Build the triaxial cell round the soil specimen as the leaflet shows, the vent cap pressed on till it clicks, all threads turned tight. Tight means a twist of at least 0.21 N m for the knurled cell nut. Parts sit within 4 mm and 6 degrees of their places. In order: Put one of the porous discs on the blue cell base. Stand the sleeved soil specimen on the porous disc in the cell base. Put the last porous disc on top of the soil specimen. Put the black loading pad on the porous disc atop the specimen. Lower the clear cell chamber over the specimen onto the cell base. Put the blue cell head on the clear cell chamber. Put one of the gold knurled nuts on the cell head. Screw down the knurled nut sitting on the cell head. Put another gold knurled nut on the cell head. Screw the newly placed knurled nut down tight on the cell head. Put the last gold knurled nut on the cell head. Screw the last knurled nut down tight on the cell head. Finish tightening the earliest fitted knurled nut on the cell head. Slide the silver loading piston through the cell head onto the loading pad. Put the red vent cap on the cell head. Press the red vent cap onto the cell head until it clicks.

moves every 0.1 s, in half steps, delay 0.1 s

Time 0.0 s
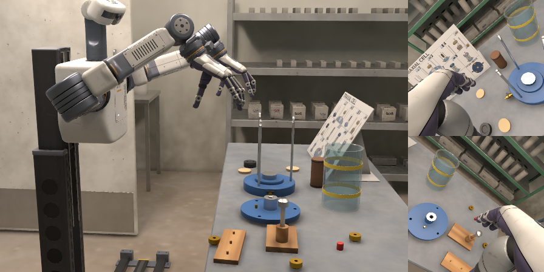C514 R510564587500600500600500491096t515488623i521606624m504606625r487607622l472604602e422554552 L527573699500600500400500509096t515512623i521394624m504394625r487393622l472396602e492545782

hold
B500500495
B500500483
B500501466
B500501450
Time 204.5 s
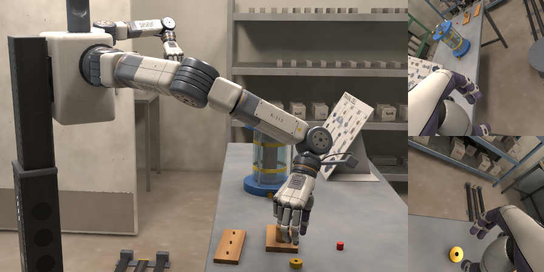C514 R556630525500600500444500417042t515518624i524575625m507576625r490540566l479539560e496545550 L461567817500600500462500592039t515480625i523427625m507426625r490460566l479461559e395525789

hold
hold
R502524501
R502548501
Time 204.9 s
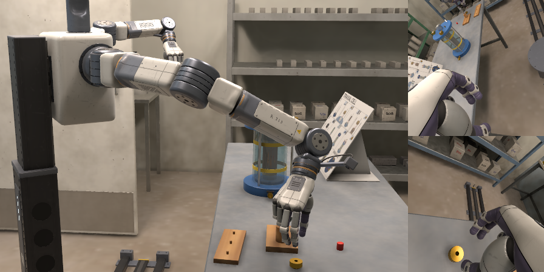C514 R556630525500600500444500417042t515518624i524575625m507576625r490540566l479539560e496545550 L461567817500600500462500592039t515480625i523427625m507426625r490460566l479461559e395525789

R500562503
R502558501500502500500t500505500i500495500m500495500
R502552501
R500546500i500495500m500495500
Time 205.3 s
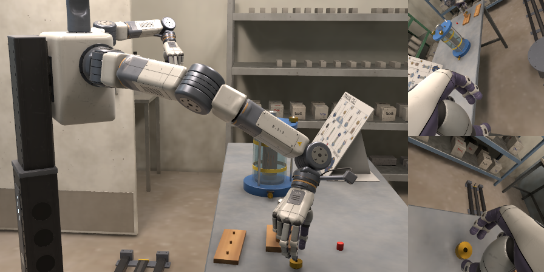C514 R556640525500600500444500417040t515519624i524574625m507575625r490540566l479539560e499550554 L461568817500600500462500592039t515480625i523427625m507426625r490460566l479461559e395525789

R499530502t500503500i500495500m500495500
R500514500t500503500i500495500m500495500
Rt500503500i500495500m500495500
Rt500503500i500495500m500495500
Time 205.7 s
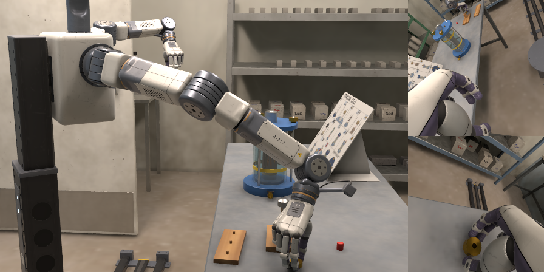C514 R556646526500600500443500418030t515524624i524568625m507569625r490540566l479539560e501554557 L461568817500600500462500592039t515480625i523427625m507426625r490460566l479461559e395525789

Rt500504500i500495500m500495500
Rt500501500i499499500m499500500
Rt500507499i499498499m499498499r500500499l500500499
Rt501512497i499496498m500496498r500500497l501500497
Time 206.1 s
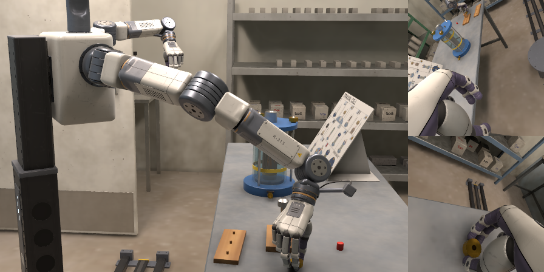C514 R556646526500600500443500418024t515525625i524564626m507564626r490540566l479539560e501554557 L461568817500600500462500592039t515480625i523427625m507426625r490460566l479461559e395525789

Rt501515496i499493498m500494497
Rr500500497
Ri499492498m500492498r500500497l501500498
R500482500500496500500l500500498
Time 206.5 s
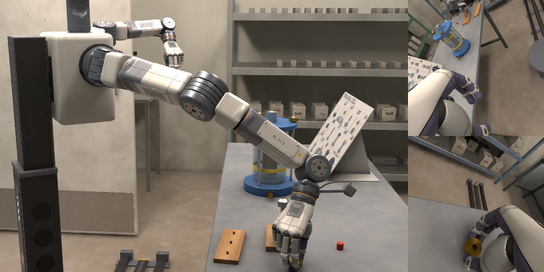C514 R556646525500600500443500418022t516527624i524564625m506564625r490540563l479539557e501554557 L461568817500600500462500592039t515480625i523427625m507426625r490460566l479461559e395525789

R500454500500490500500r500500497l500500498
R498428499500472500500r500500497l500500498
R500420500500448500500
R499418502500428500500t501514497m499493497r500501497l500501498
